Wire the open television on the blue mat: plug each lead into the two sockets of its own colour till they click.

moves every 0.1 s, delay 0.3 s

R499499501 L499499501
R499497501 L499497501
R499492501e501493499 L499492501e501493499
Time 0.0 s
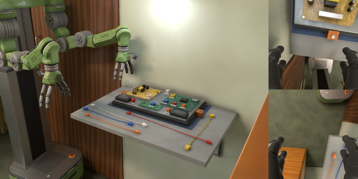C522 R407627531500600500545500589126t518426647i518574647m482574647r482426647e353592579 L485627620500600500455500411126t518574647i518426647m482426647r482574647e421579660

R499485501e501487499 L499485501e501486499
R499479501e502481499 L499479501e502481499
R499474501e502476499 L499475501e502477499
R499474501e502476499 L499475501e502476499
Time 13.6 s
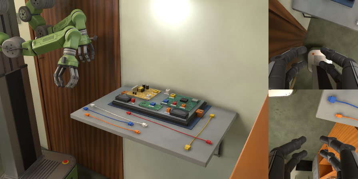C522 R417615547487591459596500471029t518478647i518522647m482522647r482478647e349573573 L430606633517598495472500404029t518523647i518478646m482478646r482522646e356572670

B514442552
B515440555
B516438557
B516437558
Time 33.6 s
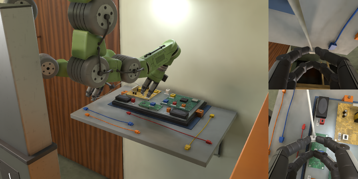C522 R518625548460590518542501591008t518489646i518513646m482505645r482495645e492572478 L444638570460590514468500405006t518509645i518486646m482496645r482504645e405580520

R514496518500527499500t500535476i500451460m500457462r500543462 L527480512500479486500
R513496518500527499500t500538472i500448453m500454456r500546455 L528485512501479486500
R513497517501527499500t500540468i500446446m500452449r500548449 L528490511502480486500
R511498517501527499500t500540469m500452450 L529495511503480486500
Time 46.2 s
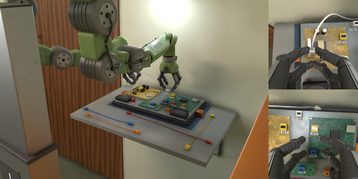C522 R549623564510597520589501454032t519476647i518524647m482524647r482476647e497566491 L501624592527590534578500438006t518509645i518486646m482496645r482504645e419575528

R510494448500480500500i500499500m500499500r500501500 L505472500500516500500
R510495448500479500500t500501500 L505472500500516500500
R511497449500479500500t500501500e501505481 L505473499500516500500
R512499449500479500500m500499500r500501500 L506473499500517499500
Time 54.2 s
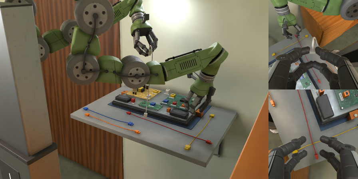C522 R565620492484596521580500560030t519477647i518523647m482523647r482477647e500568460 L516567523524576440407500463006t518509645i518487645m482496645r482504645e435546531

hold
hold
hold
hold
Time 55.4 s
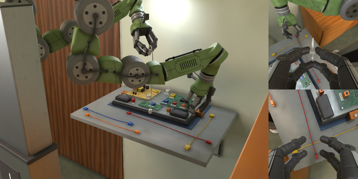C522 R565620492484596521580500560030t519477647i518523647m482523647r482477647e500568460 L516567523524576440407500463006t518509645i518487645m482496645r482504645e435546531

hold
hold
hold
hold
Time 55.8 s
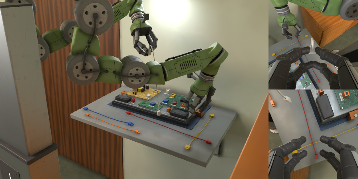C522 R565620492484596521580500560030t519477647i518523647m482523647r482477647e500568460 L516567523524576440407500463006t518509645i518487645m482496645r482504645e435546531

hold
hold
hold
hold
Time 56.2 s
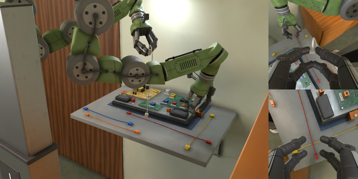C522 R565620492484596521580500560030t519477647i518523647m482523647r482477647e500568460 L516567523524576440407500463006t518509645i518487645m482496645r482504645e435546531

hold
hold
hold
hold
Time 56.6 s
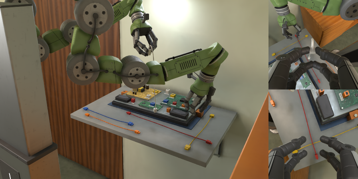C522 R565620492484596521580500560030t519477647i518523647m482523647r482477647e500568460 L516567523524576440407500463006t518509645i518487645m482496645r482504645e435546531

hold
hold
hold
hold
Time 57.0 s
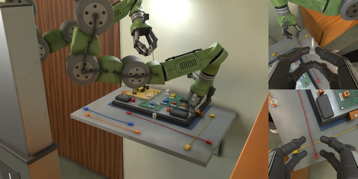C522 R565620492484596521580500560030t519477647i518523647m482523647r482477647e500568460 L516567523524576440407500463006t518509645i518487645m482496645r482504645e435546531

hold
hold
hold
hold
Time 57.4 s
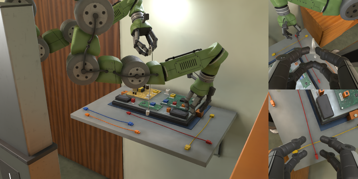C522 R565620492484596521580500560030t519477647i518523647m482523647r482477647e500568460 L516567523524576440407500463006t518509645i518487645m482496645r482504645e435546531

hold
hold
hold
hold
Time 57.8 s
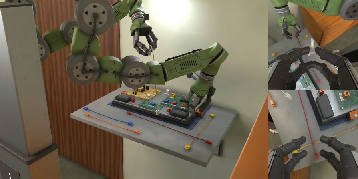C522 R565620492484596521580500560030t519477647i518523647m482523647r482477647e500568460 L516567523524576440407500463006t518509645i518487645m482496645r482504645e435546531

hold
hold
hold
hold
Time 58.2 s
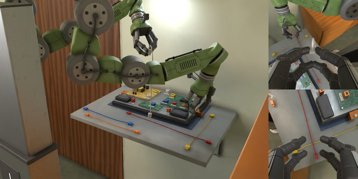C522 R565620492484596521580500560030t519477647i518523647m482523647r482477647e500568460 L516567523524576440407500463006t518509645i518487645m482496645r482504645e435546531

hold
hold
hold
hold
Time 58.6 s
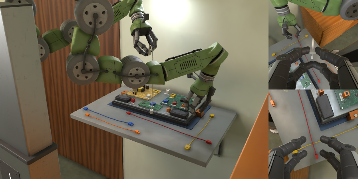C522 R565620492484596521580500560030t519477647i518523647m482523647r482477647e500568460 L516567523524576440407500463006t518509645i518487645m482496645r482504645e435546531

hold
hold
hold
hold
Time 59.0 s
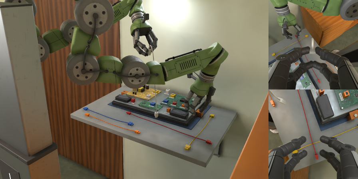C522 R565620492484596521580500560030t519477647i518523647m482523647r482477647e500568460 L516567523524576440407500463006t518509645i518487645m482496645r482504645e435546531

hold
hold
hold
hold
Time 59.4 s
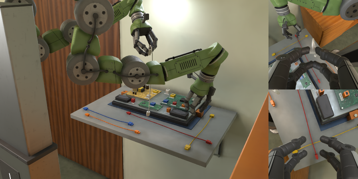C522 R565620492484596521580500560030t519477647i518523647m482523647r482477647e500568460 L516567523524576440407500463006t518509645i518487645m482496645r482504645e435546531

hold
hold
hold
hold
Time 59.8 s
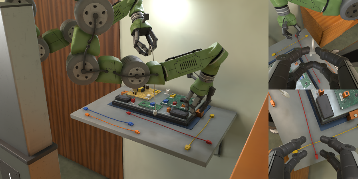C522 R565620492484596521580500560030t519477647i518523647m482523647r482477647e500568460 L516567523524576440407500463006t518509645i518487645m482496645r482504645e435546531

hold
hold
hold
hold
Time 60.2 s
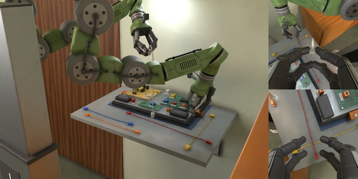C522 R565620492484596521580500560030t519477647i518523647m482523647r482477647e500568460 L516567523524576440407500463006t518509645i518487645m482496645r482504645e435546531

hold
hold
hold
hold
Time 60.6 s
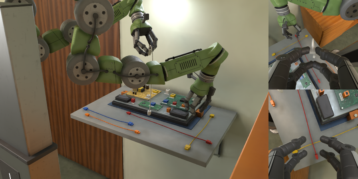C522 R565620492484596521580500560030t519477647i518523647m482523647r482477647e500568460 L516567523524576440407500463006t518509645i518487645m482496645r482504645e435546531

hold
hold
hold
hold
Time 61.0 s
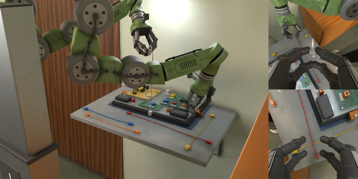C522 R565620492484596521580500560030t519477647i518523647m482523647r482477647e500568460 L516567523524576440407500463006t518509645i518487645m482496645r482504645e435546531

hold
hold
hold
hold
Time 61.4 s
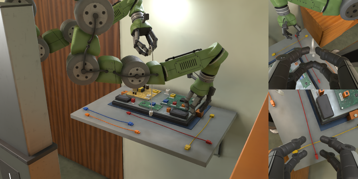C522 R565620492484596521580500560030t519477647i518523647m482523647r482477647e500568460 L516567523524576440407500463006t518509645i518487645m482496645r482504645e435546531

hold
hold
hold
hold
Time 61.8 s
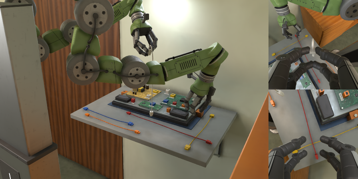C522 R565620492484596521580500560030t519477647i518523647m482523647r482477647e500568460 L516567523524576440407500463006t518509645i518487645m482496645r482504645e435546531

L498500499
L498503497
L498507494
L497512491500499500500
L497516489
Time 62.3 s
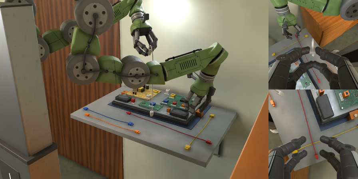C522 R565620492484596521580500560030t519477647i518523647m482523647r482477647e500568460 L516567523524576440407500463006t518509645i518487645m482496645r482504645e435546531

L498518489501499500500t500461470i500554447
L498519491501499501500
L498520494501499501500
L498520496502499501500
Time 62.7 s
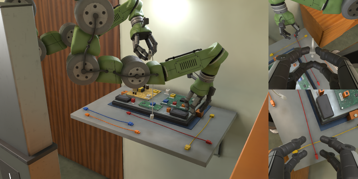C522 R565620492484596521580500560030t519477647i518523647m482523647r482477647e500568460 L516572520524577440407500462006t518509645i518487645m482496645r482504645e433550529

Re501499500 L497520500503499501500e498515497
L496519503503498501500
L495517505
L494512506502499500500
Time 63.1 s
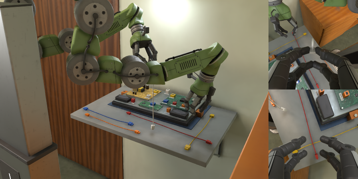C522 R565620492484596521580500560030t519477647i518523647m482523647r482477647e500568460 L515581517524578442408499461006t518509645i518487645m482496645r482504645e432556527

L495509505
L496507503
L497504501501500501500
hold
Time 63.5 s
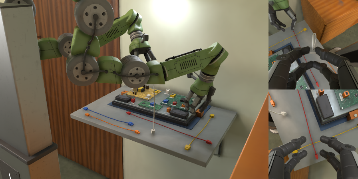C522 R565620492484596521580500560030t519477647i518523647m482523647r482477647e500568460 L514588519524580446409500459006t518509645i518487645m482496645r482504645e430561526

hold
hold
hold
L494495509501500499500
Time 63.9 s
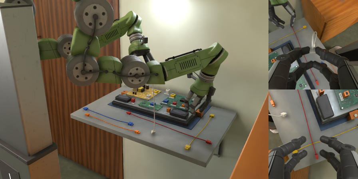C522 R565620492484596521580500560030t519477647i518523647m482523647r482477647e500568460 L513590520524581447409499459006t518509645i518487645m482496645r482504645e430561526

L489492520502501500500
L485491530503502501500
R498499500 L482492537504503501500
L482498541504502502500
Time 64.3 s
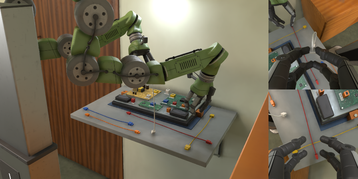C522 R565620492484596521580500560030t519477647i518523647m482523647r482477647e500568460 L513590521524582447409500459006t518509645i518487645m482496645r482504645e429561527

L482505542504502502500
R498499500 L483512540504501502500
R497500502499501499500 L483517538504501501500
R492503516494504496500 L484521534504500501500
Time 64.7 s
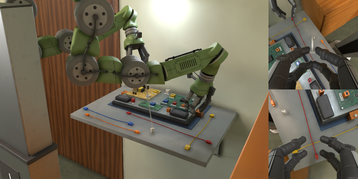C522 R564620492484596521580500560030t519477647i518523647m482523647r482477647e500568460 L506587537521584451408500462006t518509645i518487645m482496645r482504645e428556532

R485507530489507492500 L486522530503500501500e498503510
R478510537485508490500 L487526528503500501500
R472511537483509489500 L487529527503500501500
R466512530483508490500 L488532526
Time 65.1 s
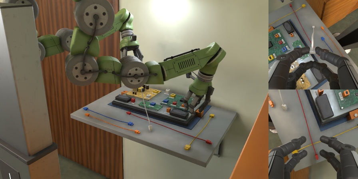C522 R564621495487597518582500558030t519477647i518523647m482523647r482477647e498569461 L500594553519587455407501463006t518509645i518487645m482496645r482504645e427557537

R461512521485507491500e480507508 L489534523502500500500e500509506
R457513511486506493500e479507502 L490535520502499500500
R455512503488505494500 L491533517502499500500
R454511496489504495500 L493528513
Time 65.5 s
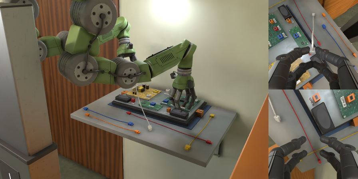C522 R553626509503600494588501547030t519477647i518523647m482523647r482477647e490572467 L495607566517589457407500463006t518509645i518487645m482496645r482504645e427561542

R455509493490504496500 L495519509
R460509492491503497500 L496511505501500500500
R466508493492502498500
R475506494494502499500
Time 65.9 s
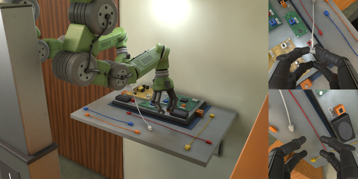C522 R534631511512596475592499540030t519477647i518523647m482523647r482477647e480573465 L492621574517589458407500463006t518509645i518487645m482496645r482504645e426566545

R483504496497501499500
R491502497498501500500
hold
hold
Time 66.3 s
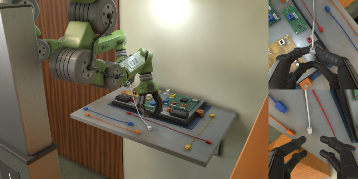C522 R520635508515592463593500537030t519477647i518523647m482523647r482477647e475572463 L491624575517590459407500463006t518509645i518487645m482496645r482504645e426567546

hold
Re500509499
hold
L500499498
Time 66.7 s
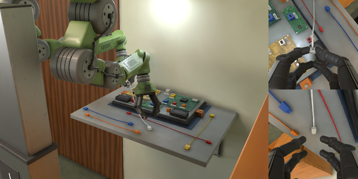C522 R518635508515591461593500536030t519477647i518523647m482523647r482477647e475572462 L491624575517590459407500463006t518509645i518487645m482496645r482504645e426567546

hold
hold
hold
R499504499496500498500
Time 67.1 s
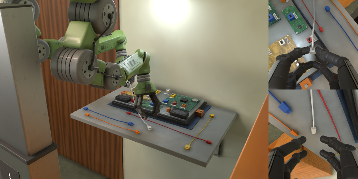C522 R518635508515591462593500536030t519477647i518523647m482523647r482477647e475573462 L491624575517590459407501463006t518509645i518487645m482496645r482504645e426567546

R499510499490500495500
R500515499484500493500
R500516500481501493500 L500500500
R500514500482501493500
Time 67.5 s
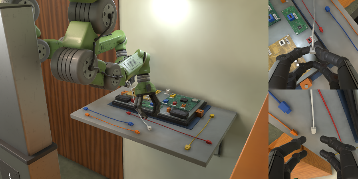C522 R518636507515590459593500536030t519477647i518523647m482523647r482477647e475573463 L491624575517590459407501463006t518509645i518487645m482496645r482504645e426567546

R500512500486500494500
R500511499491500496500
R499510498494500497500
R499508498
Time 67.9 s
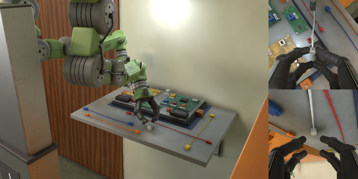C522 R518642507523575438594500535030t519477647i518523647m482523647r482477647e479574476 L491624575517590459407500463006t518509645i518487645m482496645r482504645e426567546

R499505498
R500502499
hold
hold
